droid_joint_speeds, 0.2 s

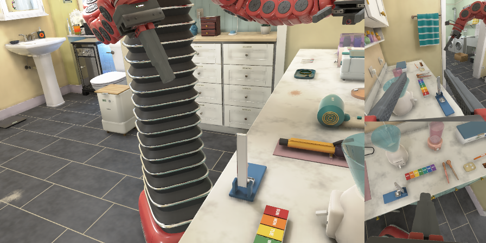R joints 48 20 -35 18 -21 -38 157, 731 -182 323, 47 24 -85, 35 -94 -7, 0. L joints 86 20 -30 8 58 -33 101, 662 257 375, 48 -87 -12, -88 -48 -1, 80. Torso joints 787. Camera 1224 -300 457, -88 25 -41, 31 95 -8

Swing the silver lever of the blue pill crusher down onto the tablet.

[-0.93, -0.20, 0.32, 0.19, -0.16, 0.14, -0.39, 1.00, 0.00, 0.00, 0.00, 0.00, 0.00, 0.00, 0.01, 0.00, -0.002]
